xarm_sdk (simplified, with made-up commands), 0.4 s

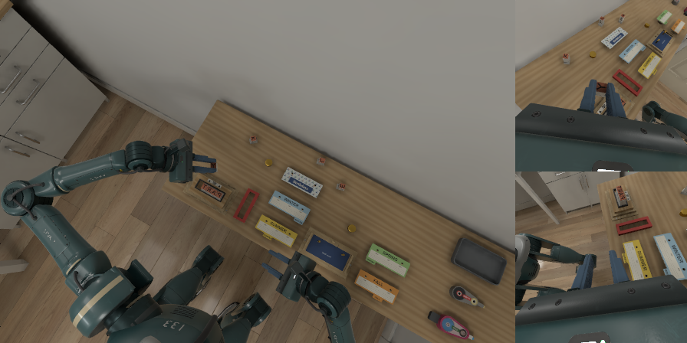R 361 -8 127, -20 74 -65, 97 26 0, 29. L 436 299 142, 55 -52 -65, -69 -73 0, 18. Base. Camera 379 63 1014, 15 14 -98, 69 -72 0
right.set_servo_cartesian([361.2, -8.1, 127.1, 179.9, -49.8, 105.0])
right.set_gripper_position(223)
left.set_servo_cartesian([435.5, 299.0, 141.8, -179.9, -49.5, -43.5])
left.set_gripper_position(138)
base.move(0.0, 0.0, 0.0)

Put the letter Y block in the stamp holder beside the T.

right.set_servo_cartesian([361.3, -7.8, 127.1, 179.9, -49.8, 105.0])
left.set_servo_cartesian([377.3, 318.0, 113.5, -180.0, -49.8, -72.1])
left.set_gripper_position(76)
